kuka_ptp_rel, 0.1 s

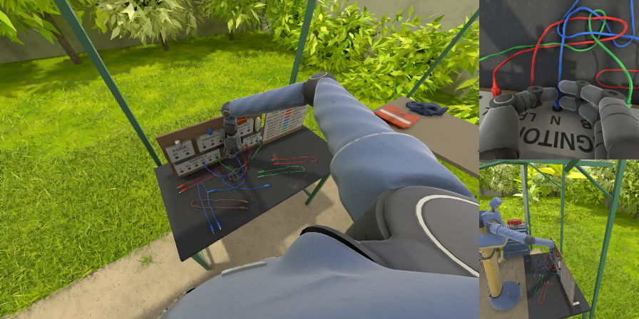R joints 83 36 -111 82 -66 -8 39, 843 -302 89, 6 -8 -100, -13 99 -8, 1, tips 0 -13 160, 15 9 161, -15 11 161. Torso joints 916. Base. Head -23 49. Camera 130 -39 909, 60 -26 -76, -40 -92 0

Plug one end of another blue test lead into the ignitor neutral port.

PTP_REL {A1 -0.03, A2 -0.30, A3 0.06, A4 -0.60, A5 -0.03, A6 0.21, A7 -0.26}
GRIP(0.0)
SET_thumb({thumb_x 0.0, thumb_y 0.4, thumb_z -1.4})
SET_middle({middle_x 0.0, middle_y -0.9, middle_z -0.3})
